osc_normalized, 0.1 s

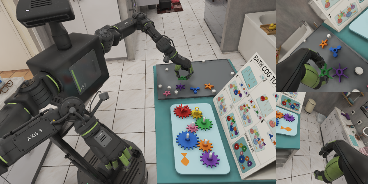R 410 -266 182, -1 0 -100, 99 -13 -1, 45, tips 15 17 124, 24 76 125, 7 77 125, -10 40 66, -22 39 59. L 416 374 58, -1 0 -100, -95 -32 1, 26, tips 15 -26 124, 23 -67 125, 7 -67 125, -10 -40 61, -21 -39 55. Base. Camera 685 -500 738, -43 64 -64, 88 46 -12

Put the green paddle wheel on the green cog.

[0.002, 0.000, -0.001, 0.000, 0.000, 0.000, 0.06, 0.000, 0.000, 0.000, 0.000, 0.000, 0.000, 0.000, 0.000, 0.000, 0.000, 0.000, 0.000, 0.000, 0.000, 0.000, 0.099, -0.110, 0.014, 0.001, 0.002, -0.044, 0.76, 0.000, 0.000, 0.000, 0.000, 0.000, 0.000, 0.000, 0.000, 0.000, 0.000, 0.000, 0.000, 0.000, 0.000, 0.000, 0.000, 0.000, 0.000]
